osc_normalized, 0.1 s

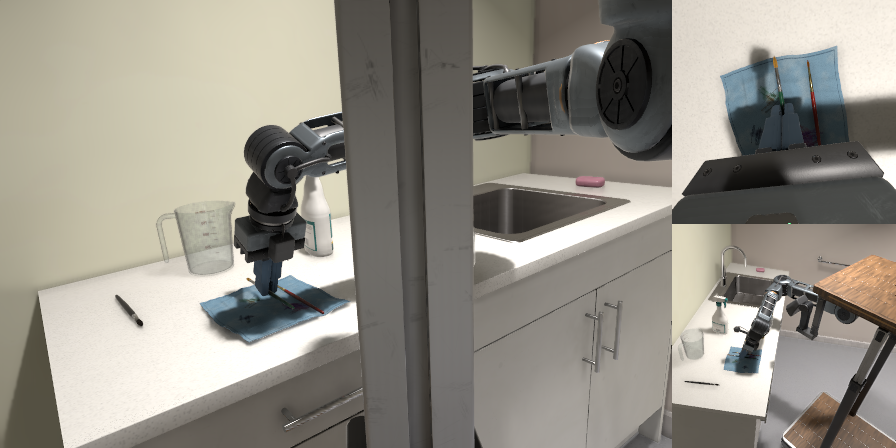R 629 420 851, 30 22 -93, 58 -81 0, 5. Camera -78 274 1130, 97 4 -26, 2 -100 -8

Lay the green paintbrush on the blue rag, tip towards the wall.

[-0.001, -0.007, -0.032, 0.000, 0.000, 0.000, 1.00]
